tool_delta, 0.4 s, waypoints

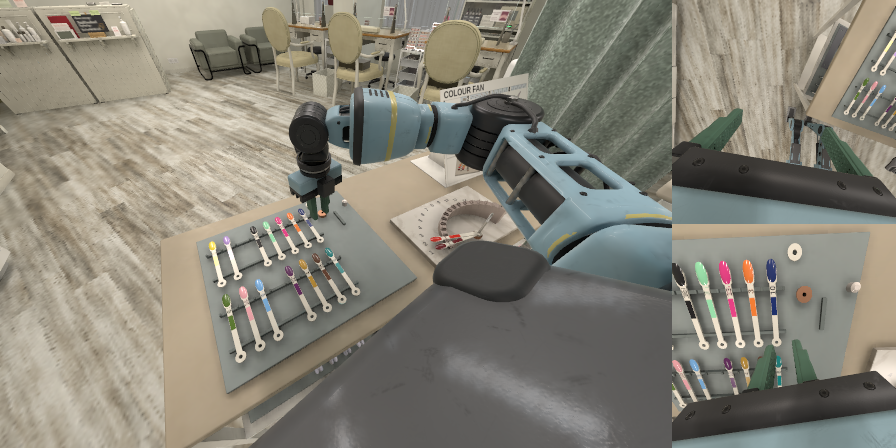R -41 385 402, 2 100 0, 75 -2 66, 24. L -403 182 -26, 0 100 0, 79 0 61, 110. Base. Head -37 47. Camera 483, 0 73 68, 100 0 0

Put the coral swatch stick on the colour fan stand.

R542457541501500523500 L500500499500500500500 B500500500
